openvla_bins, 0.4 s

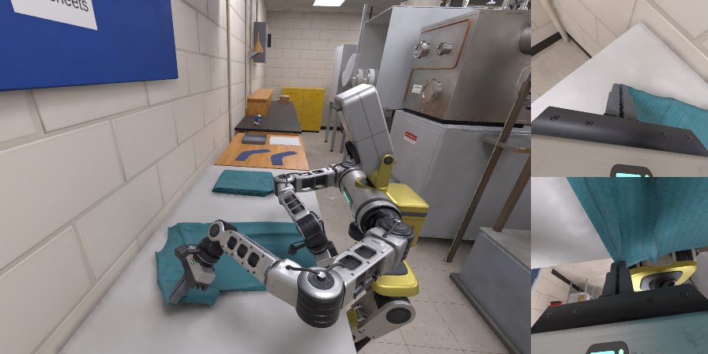R 217 315 789, 44 81 38, -5 -41 91, 3. L -239 316 634, -60 80 -2, -51 -37 78, 3. Base. Camera 1501, 4 -91 -41

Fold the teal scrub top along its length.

130 117 130 128 128 128 1 126 90 130 128 142 134 4 128 128 128
